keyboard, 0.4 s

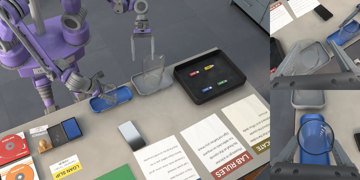R -82 1247 882, 66 71 24, 34 0 -94, 69. L 65 1100 990, 6 71 -71, -100 8 0, 80. Camera 1302, 2 81 59, 100 -2 0

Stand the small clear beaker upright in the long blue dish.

R> z11
